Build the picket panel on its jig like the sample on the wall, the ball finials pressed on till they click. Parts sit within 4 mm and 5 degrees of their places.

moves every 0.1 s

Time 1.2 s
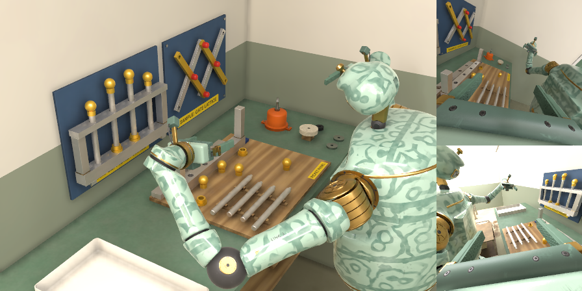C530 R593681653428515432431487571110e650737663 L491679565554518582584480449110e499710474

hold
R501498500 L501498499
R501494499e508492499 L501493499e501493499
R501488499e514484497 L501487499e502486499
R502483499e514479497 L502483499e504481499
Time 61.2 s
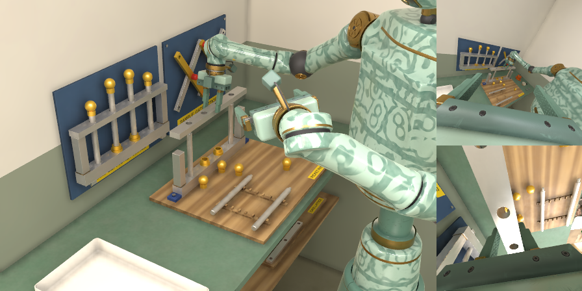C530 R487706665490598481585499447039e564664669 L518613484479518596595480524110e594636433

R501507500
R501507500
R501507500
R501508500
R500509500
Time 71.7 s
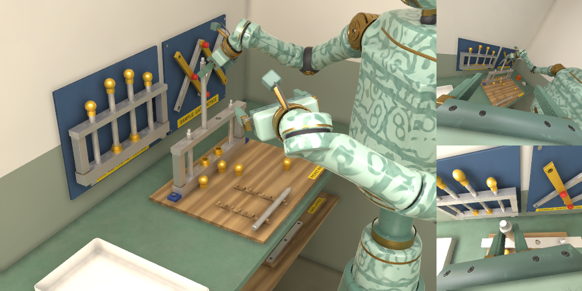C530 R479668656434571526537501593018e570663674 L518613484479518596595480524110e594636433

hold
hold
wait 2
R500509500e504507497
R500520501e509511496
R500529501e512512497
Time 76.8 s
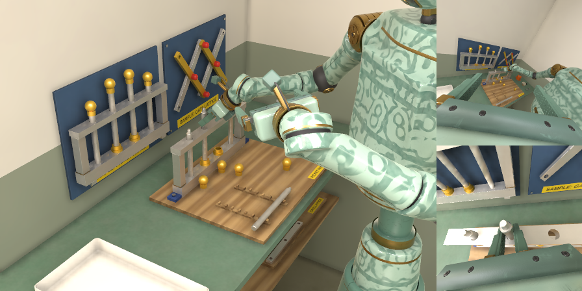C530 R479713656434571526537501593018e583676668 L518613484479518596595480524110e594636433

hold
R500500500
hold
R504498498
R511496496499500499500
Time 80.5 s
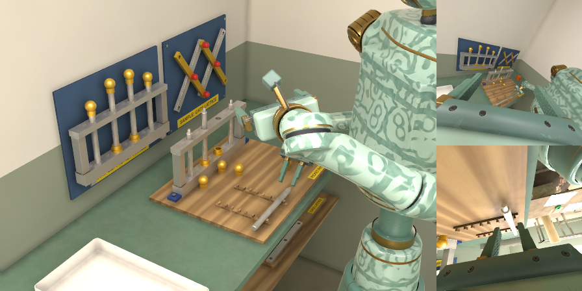C530 R549750618462570440585500447036e636688632 L518613484479518596595480524110e594636433

R495516491
R495518491
R496516493500500499500e490506491
R497513496
R499509498500500500500
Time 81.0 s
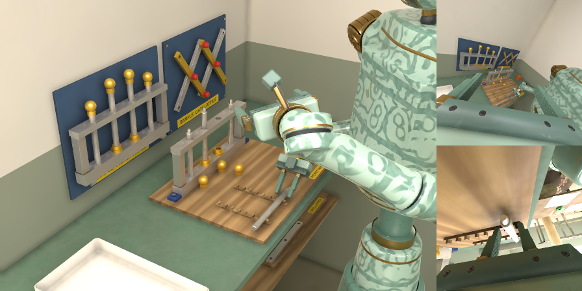C530 R547759614463571440585499447036e631692628 L518613484479518596595480524110e594636433

R499504499
R500502500
hold
hold
R500500500500500500464
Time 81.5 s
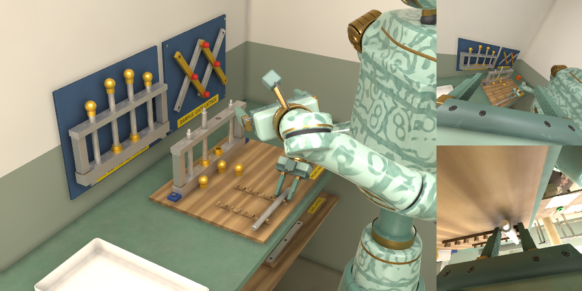C530 R546761613463570440585499447036e630692628 L518613484479518596595480524110e594636433

hold
hold
hold
hold
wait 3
R498489502501500501500
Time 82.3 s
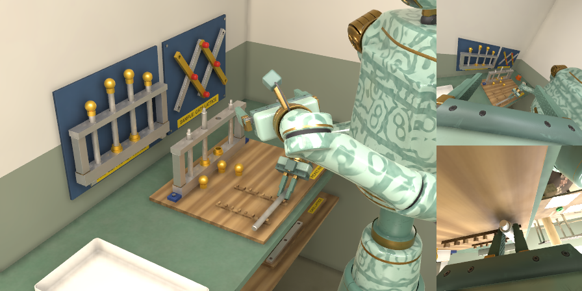C530 R547760613463571440585499447018e630692628 L518613484479518596595480524110e594636433

R496477504503498501500
R491467509507494502500e503496513
R486461515512491503500e497497520
R481460520516488504500e490497528
R478460523519485505500e482497534
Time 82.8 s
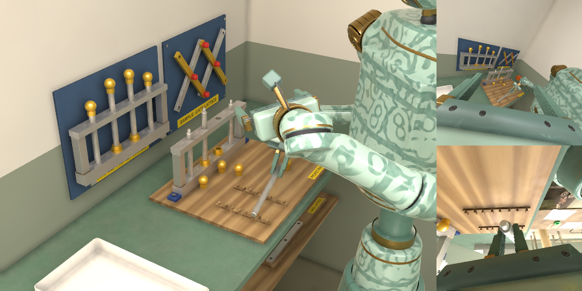C530 R539741621468581452592514463018e629690637 L518613484479518596595480524110e594636433

R477459525520484505500e477496537
R477457525520485505500e473493538
R476457525521485505500e470490539
R477458525521484505500e468486538
R477457526520484505500e467482537
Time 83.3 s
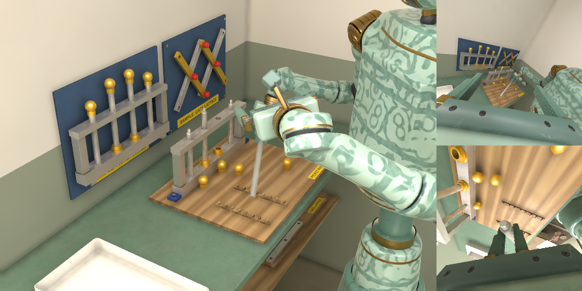C530 R527718635470593479595531502018e614685658 L518613484479518596595480524110e594636433

R477456527520485505500e466478536
R478457526520485505500e467476534
R478456526520485505500e469473530
R477456527521485505500e471471526
R476455527521484506500e473470523
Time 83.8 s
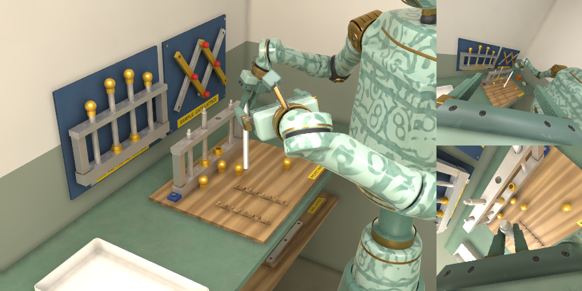C530 R514694650463593507585530543018e595671676 L518613484479518596595480524110e594636433

R477456527521484505500e477473518
R476455528521485505500
R475456529521485506500
R475459529521485505500
R475463530520485505500
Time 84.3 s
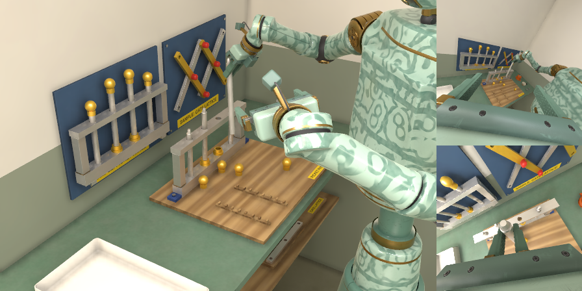C530 R500670666449581530565513575018e584656684 L518613484479518596595480524110e594636433

R476471529518486505500e494499499
R480483523515489504500e497505497
R485493517510493503500
R493500509505496502500
R498503503
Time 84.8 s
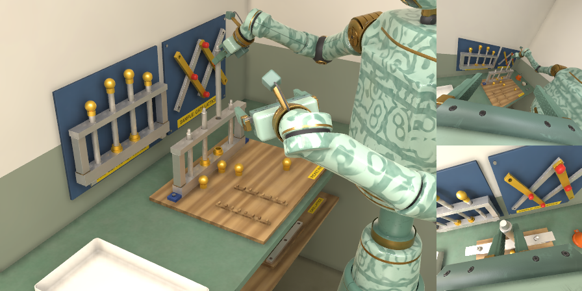C530 R491665675440571536552500586018e583657683 L518613484479518596595480524110e594636433

R500503500
R501502500
hold
hold
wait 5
R501501499
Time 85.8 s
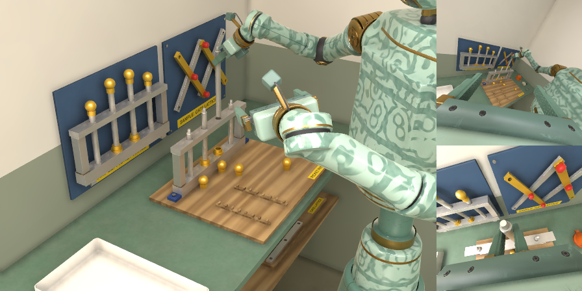C530 R491665675440571536552501585018e583657683 L518613484479518596595480524110e594636433

R501502499
R501504499500501501500
R501505500
R501504500
R501504500
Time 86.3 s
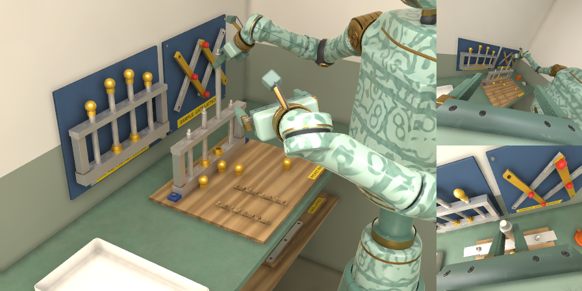C530 R491668675439571537553501585018e584659683 L518613484479518596595480524110e594636433

hold
R500501500
hold
hold
hold
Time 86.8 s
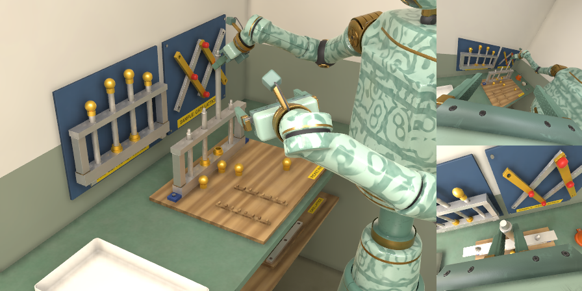C530 R491669675439571537553501585018e585659682 L518613484479518596595480524110e594636433

R501509500
R501520500
R500529500
R500533500e511516491
R501536500e511516491
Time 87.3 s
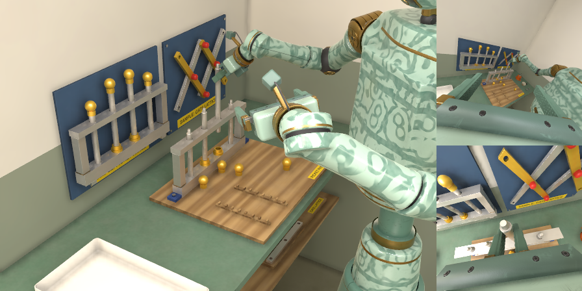C530 R491683675439571537553501585018e588665680 L518613484479518596595480524110e594636433

R501536500e511513493
R501531500e508509494
R501524500e506506495
R501515500e504504497
R501507500
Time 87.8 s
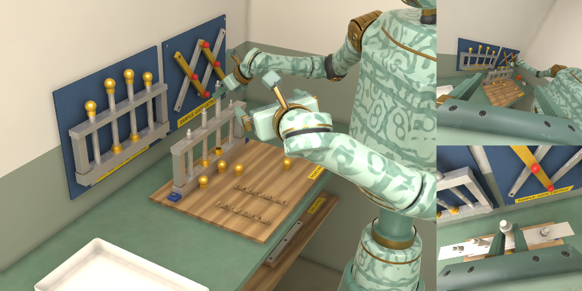C530 R491696675439571537553501585018e593670677 L518613484479518596595480524110e594636433

hold
R500501500
R500500500
hold
hold
R501500500
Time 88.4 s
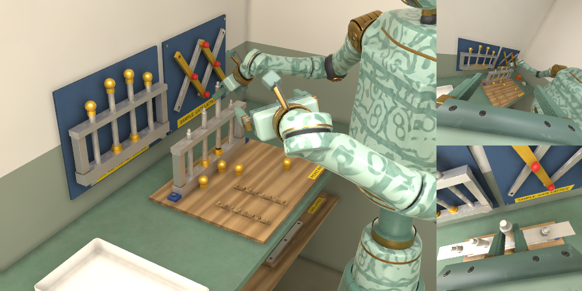C530 R491697675439571537553501585018e593670676 L518613484479518596595480524110e594636433

R501502500
R500504501
R500505501
R501505500
R501505499
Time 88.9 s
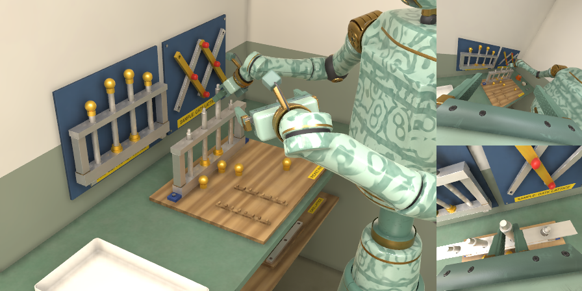C530 R491700675439571537553501585018e593670676 L518613484479518596595480524110e594636433

R501505500
R500504500
R500504500
R500504500
R501505500
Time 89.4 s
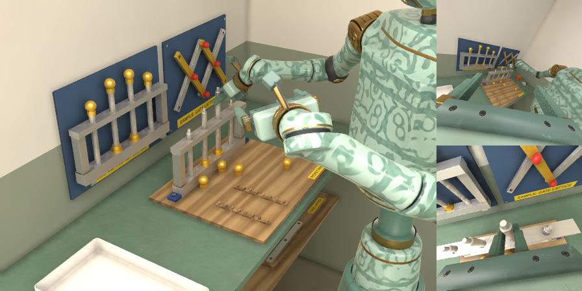C530 R491702675439571537553501585018e594671676 L518613484479518596595480524110e594636433

R501505500
R501504500
R500504500
R500503500
hold
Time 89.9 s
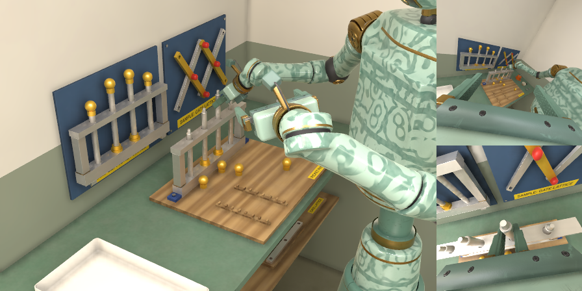C530 R491705675439571537553501585018e594671675 L518613484479518596595480524110e594636433

hold
R501504500
R501508500
R500511500
R501513500
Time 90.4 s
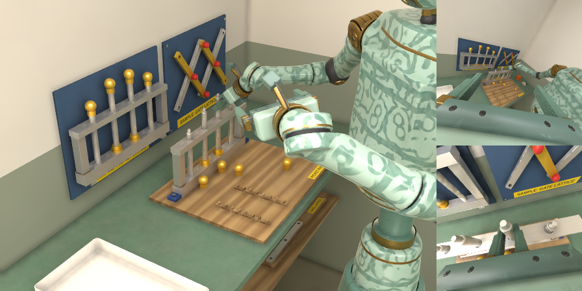C530 R491709675439571537553501585018e594672675 L518613484479518596595480524110e594636433

R501511500
R501509499e502505496
R500506500e501505496
R500503500
hold
hold
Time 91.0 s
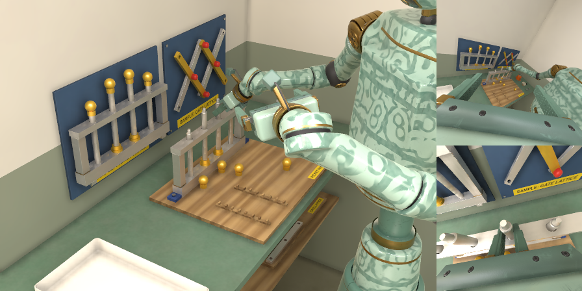C530 R491713675439571537553501585018e595674673 L518613484479518596595480524110e594636433

R501500500500500500522
hold
hold
hold
R501499499
R507497495
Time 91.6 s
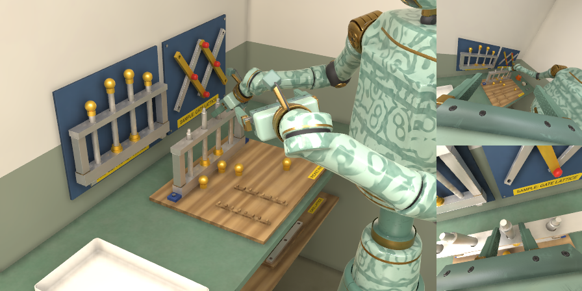C530 R491713675439571537553501585040e595674673 L518613484479518596595480524110e594636433

R516496491
R526499488500501500500
R533505486501503501500
R540513485501504501500
R543519485501505501514
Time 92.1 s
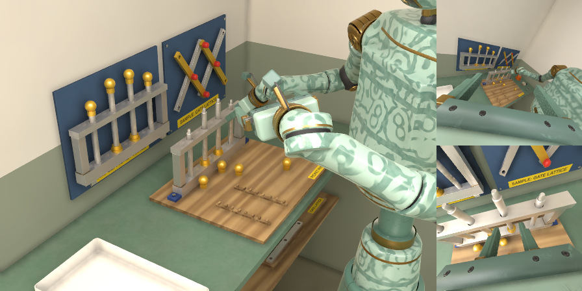C530 R507715669440570539556501583040e608676670 L518613484479518596595480524110e594636433

R546523486501505501500e541509480
R547523487500505500500e542505479
R547524488500506500500e540501480
R546524489501506501500e538497480
R547525490501505501500e538494480
